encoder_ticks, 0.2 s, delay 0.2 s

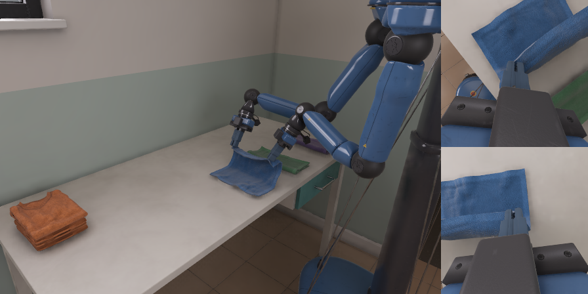R joints -4 20 84 27 -89 -58, 605 -82 926, 22 47 -86, 91 -42 0, 4. L joints -46 0 111 -28 -96 58, 427 3 926, 48 16 -86, 32 -95 0, 3. Torso joints 737. Base. Camera 301 1201 1484, 25 -88 -40, -96 -28 2
2007,2281,3004,2353,1039,1383,4,1524,2046,3315,1734,952,2711,3,737,0,0,2048

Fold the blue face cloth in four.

1965,2315,2929,2322,1079,1405,0,1587,2032,3304,1769,985,2668,0,737,0,0,2048
